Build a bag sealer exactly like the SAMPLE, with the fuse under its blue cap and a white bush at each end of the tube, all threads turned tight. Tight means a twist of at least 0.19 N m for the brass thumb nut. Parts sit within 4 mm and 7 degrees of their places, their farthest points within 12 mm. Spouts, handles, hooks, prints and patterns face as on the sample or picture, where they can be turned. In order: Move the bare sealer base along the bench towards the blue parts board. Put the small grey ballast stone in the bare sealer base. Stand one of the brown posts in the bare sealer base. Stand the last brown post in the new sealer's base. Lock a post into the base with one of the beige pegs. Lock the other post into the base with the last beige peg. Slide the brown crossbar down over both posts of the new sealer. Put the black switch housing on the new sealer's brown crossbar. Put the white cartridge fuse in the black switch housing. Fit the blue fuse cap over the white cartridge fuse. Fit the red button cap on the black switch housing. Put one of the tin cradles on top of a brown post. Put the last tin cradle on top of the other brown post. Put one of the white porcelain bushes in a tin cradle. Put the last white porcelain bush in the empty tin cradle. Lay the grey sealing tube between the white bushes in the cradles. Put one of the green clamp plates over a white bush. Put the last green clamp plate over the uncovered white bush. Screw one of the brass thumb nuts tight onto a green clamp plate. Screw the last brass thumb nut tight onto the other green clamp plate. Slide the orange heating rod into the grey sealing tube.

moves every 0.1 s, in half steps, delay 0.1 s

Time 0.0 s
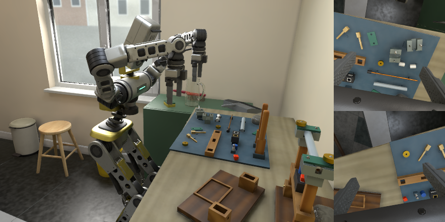C520 R510570482500600500534500594110e443530462 L542564557500600500534500594110e522523625

hold
R500496500 L500496500
R500486500e500486500 L500486500e500486500
R500474500e500472500 L500474500e500472500
R500462500e500462500 L500462500e500462500
R500454500e501458502 L500454500e499458498
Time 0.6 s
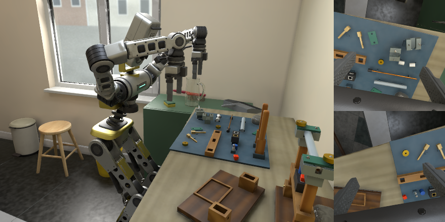C520 R510566482500600500534500594110e443527462 L542560557500600500534500594110e522519625

R500450500e501456502 L500450500e499458498
R500454500e501458502 L500454500e499458498
R500458500e500458500 L500458500e500460500
R500460500e500458500 L500460500e500460500
R500460500e500460500 L500460500e500460500
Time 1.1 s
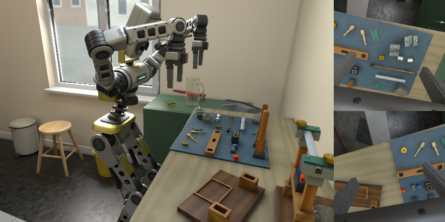C520 R510553482500600500534500594110e443515463 L542547557500600500534500594110e521508625

R500460500e500460500 L500460500e500460500
R500462500e500460500 L500460500e500460500
R500462500e500460500 L500462500e500460500
R500460500e500460500 L500462500e500460500
R500462500e500460500 L500462500e500460500
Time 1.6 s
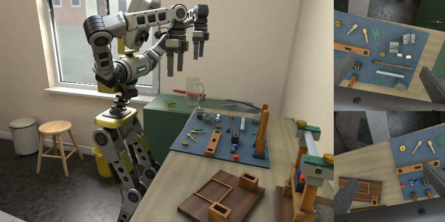C520 R510540482500600500534500594110e443502463 L542535557500600500534500594110e521494625

R500462500e500460500 L500462500e500460500
R500462500e499462498 L500464500e501460502
R500470500e499464496 L500470500e503462503
R500484500e499474496 L500482500e503472503
hold
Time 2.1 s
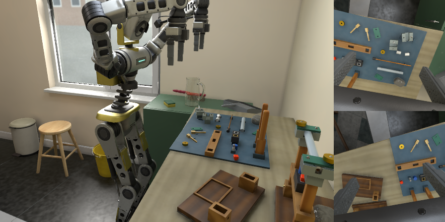C520 R510532482500600500534500594110e443493462 L542526557500600500534500594110e522486625

hold
hold
hold
hold
R500498500
R497496497
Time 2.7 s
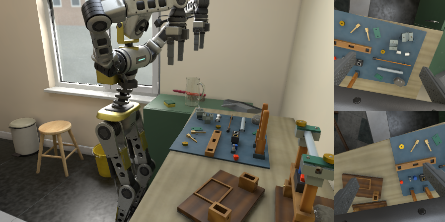C520 R510532482500600500534500594110e443492462 L542526557500600500534500594110e522484625

R496496493499504498500
R494494490499506496500
R491492486499506496500e482498500
R490490482499508496500e478496502
R488488479498510494500e474498501
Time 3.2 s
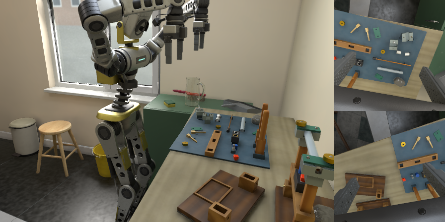C520 R508530479503600499539499592110e439492462 L542526557500600500534500594110e522484625

R484486474498512494500e470500499
R481484471499512493500e467502499
R479484468498514491500e463504500
R476486468499516490500e460506499
R475486467499516490500e457508499
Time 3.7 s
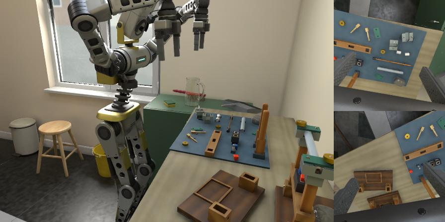C520 R503526471511599497551497586110e429493461 L542526557500600500534500594110e522484625

R472484463501516489500e456510498
R469486463501518489500e453512497
R468488465503518487500e453516497
R468490465503518487500e453522497
R466494466505518488500e453526497
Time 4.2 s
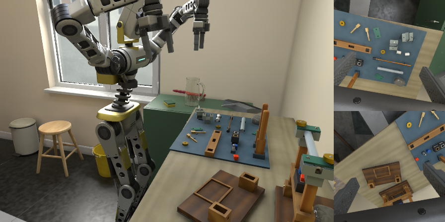C520 R495523462521598497562489578110e419496461 L542526557500600500534500594110e522484625

R467496467507518486500e455530496
R469498469507516486500e456534495
R470502470508516485500e459538495
R473506473508514485500e462544492
R478510477508512485500e468544493
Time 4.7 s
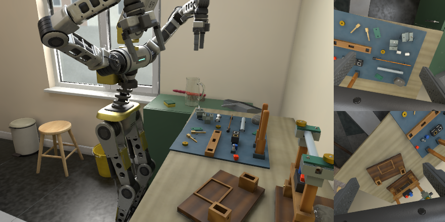C520 R487523453534594499571475565110e406505459 L542526557500600500534500594110e522484625

R482512481511510485500e472546492
R487512485511510485500e478548490
R494514490511508485500e487548487
R500514494511504485500e494548487
R506514498510502487500e498550486
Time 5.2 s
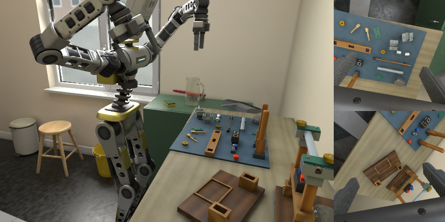C520 R483526449549587507571456555110e399522455 L542526557500600500534500594110e522484625

R511512501511500488500e506546485
R516510507511498488500e513542484
R523506512508498488500e517540483
R527502517505496488500e524534482
R530500520505494491500e527530483
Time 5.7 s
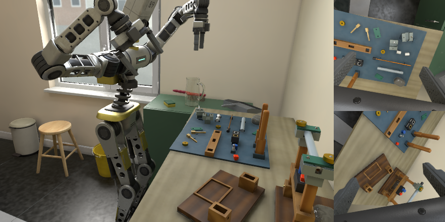C520 R488529451558580514565444552110e402531452 L542526557500600500534500594110e522484625

R531496524502492490500e531522481
R534492529501492492500e533518483
R534488531499490493500e537510485
R534498529499486498500e542506485
R536516524498478507500e552502485
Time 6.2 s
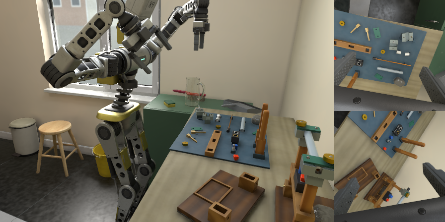C520 R497527458562576520556439556110e411537447 L542526557500600500534500594110e522484625

R536528522497472515500e554492486 Le501498502
R534528521494472518500e552484490
R532522523491470518500e555476493
R528520521490474519500e551474496
R521516516487478519500e544470500
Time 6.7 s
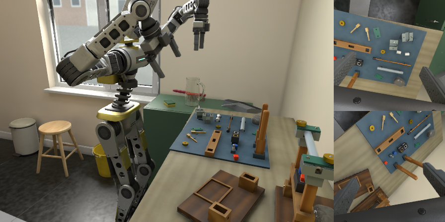C520 R507534465542586530547451574110e428533444 L542526557500600500534500594110e522484625

R519512513486480517500e538466502
R513510510486482517500e535464505
R511508507486484517500e529462507
R508504504484486516500e526462509
R506502500484488516500e522462510
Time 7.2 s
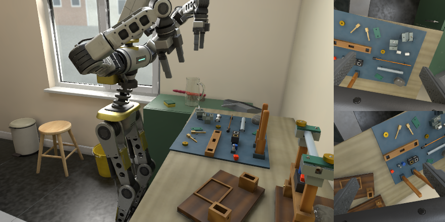C520 R510536467524594524540468586110e436525445 L542526557500600500534500594110e522484625

R502498496486490514500e520462512
R500496494485492513500e513464513
R498494494486494512500
R496492493488494510500e510470512
R497494490488496510500e506468513
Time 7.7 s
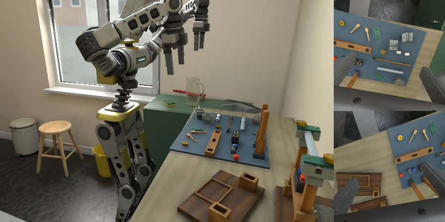C520 R510535466510599512536485592110e441515448 L542526557500600500534500594110e522484625

R495492491489498509500e503470513
R495492491491498508500e503478510
R495492491492498506500e503480510
R494494492492500506500e502482509
R495494494494500505500e501486507
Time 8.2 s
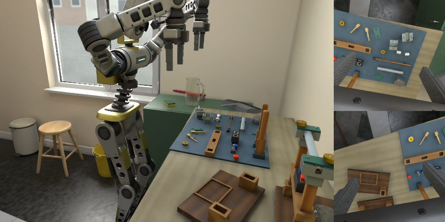C520 R509533463502600502534498594110e442507452 L542526557500600500534500594110e522484625

R497496497497500503500
R499498498498500501500
R499498498
hold
hold
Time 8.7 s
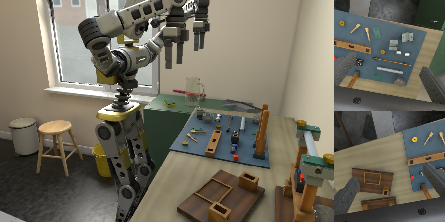C520 R508532463500600500534500594110e443506452 L542526557500600500534500594110e522484625

R501502502500502500500 L500500503
R505510506500506500500 L504506515
R512520514500512500500 L512512529
R519532526500522500500 L519520547
R525542533500528500500 L524526563
R529548538500532500500 L529532578e504520570
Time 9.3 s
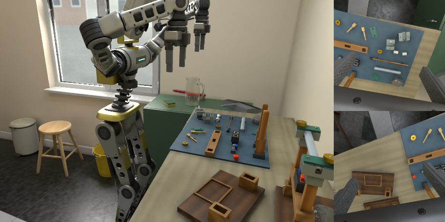C520 R511538467500600500546500589110e445506453 L545529565500600500534500594110e524487635

R530554542500536500500 L532534585e499524574
R532556544500538500500e526492509 L534534587e499532574
R533554543500538500460 L532536588e498536572
R532554541500538500460 L532536588e495538569
R530556542502538499460 L534536587e493540563
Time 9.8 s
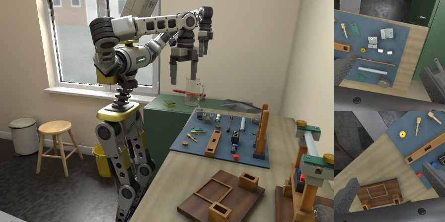C520 R519551477500600499571501570094e451505455 L553538586500600500534500594110e523494652

R530554542502536499460 L534536587e490542560
R532554541500536500461 L532534585e489542556
R533554543500538500500 L529532578e487538547
R532556544502538499500 L525528568
R532556541502538499500 L518518550
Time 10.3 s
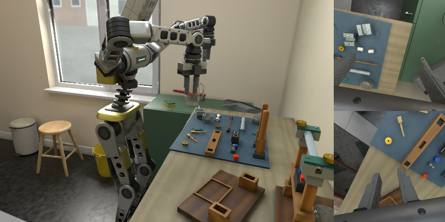C520 R528566489499600500591501541028e463504459 L562548610500600500534500594110e520505668

R532554541500538500500 L511512532
R532554541500538500500 L506508516
R530554542499536498500
R532554541500536497500e550508534
R532554541502538499500e549510537
